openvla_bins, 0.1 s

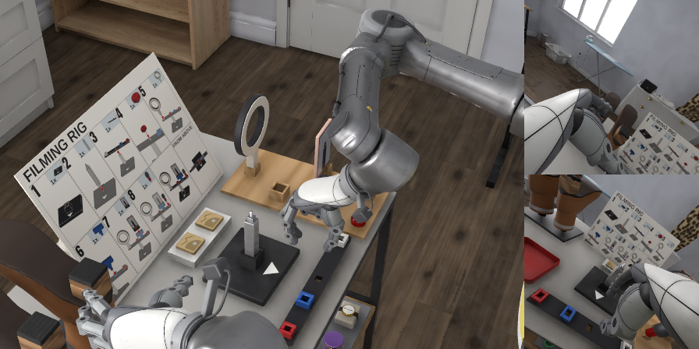R 87 114 1331, -1 77 64, -90 -29 33, 43, tips 14 21 134, 25 81 136, 7 81 135, -11 43 71. L -158 147 968, -15 -26 96, 97 -24 9, 104, tips 9 10 133, 25 -112 135, 6 -113 135, -11 -113 131. Base. Camera 1072, 0 -76 -65

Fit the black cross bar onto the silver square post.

129 136 132 132 129 126 107 128 128 128 128 128 128 128 128 128 128 128 128 128 128 128 128 128 128 255 128 128 128 128 128 128 128 128 128 128 128 128 128 128 128
